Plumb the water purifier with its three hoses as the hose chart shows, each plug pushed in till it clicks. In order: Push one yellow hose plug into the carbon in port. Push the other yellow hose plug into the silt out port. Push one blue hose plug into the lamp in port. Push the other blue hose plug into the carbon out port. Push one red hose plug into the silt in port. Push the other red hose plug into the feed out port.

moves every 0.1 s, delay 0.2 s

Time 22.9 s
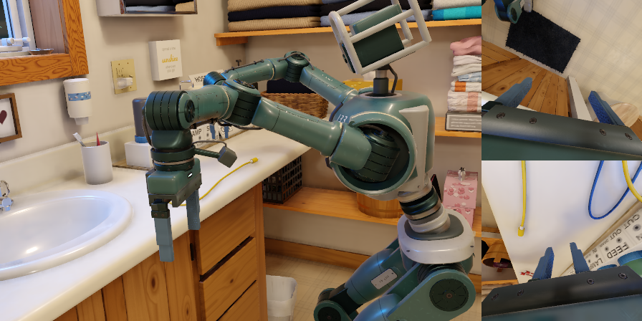C515 R483584644501586551400499504033e548530651 L470581431499600499473499404110e496536502

R528506504499519500500
R528507504500518500500
R527508504500518499500
R525510504500518500500
R522513503500518500500
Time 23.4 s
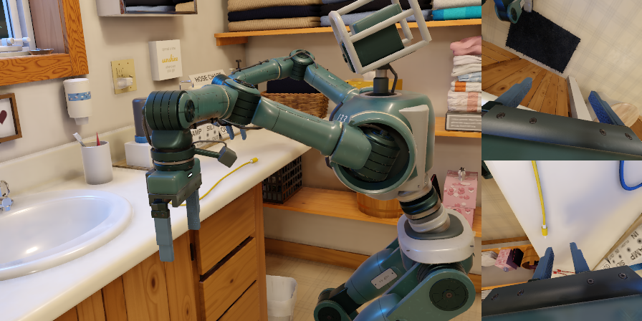C515 R499587646519586547407500537033e553530657 L470582431499600499473499404110e496536502

R517515503500517500500
R510511502500511500500
R504506501
R501502500
hold
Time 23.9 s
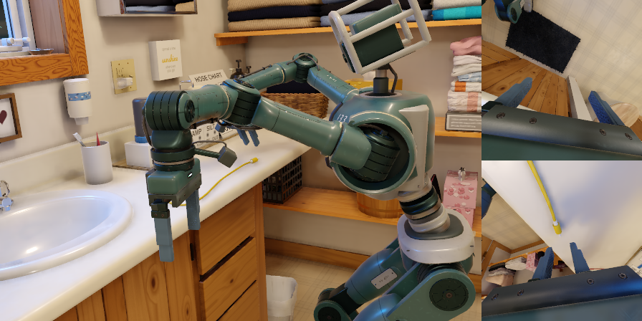C515 R509593648531586540422499563033e556533661 L470582431499600499473499404110e496536502

hold
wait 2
R500514499500499500500
R500527497500498499500e495507500
R501529498
R500522499500499500500
